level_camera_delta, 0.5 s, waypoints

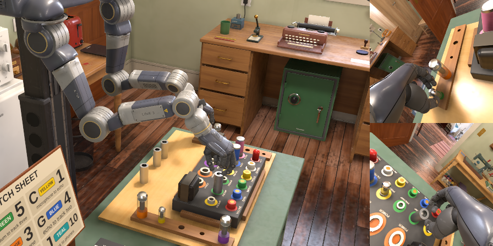R 148 767 1185, 0 100 0, 97 0 -25, 30, tips 12 28 122, 21 79 126, 5 66 126, -10 40 66, -22 39 59. L 117 843 1580, 0 100 0, -92 0 -40, 24, tips 15 -27 124, 24 -66 126, 7 -66 125, -10 -40 66, -21 -39 60. Base. Camera 1754, 3 46 89, 100 -6 0

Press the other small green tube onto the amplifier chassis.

R425489437499508500505t502494502i504493501m502506500r500500500l500500500 L497509501500500500477t500498500i500511500m500503500r500500500l500500500 B500500500
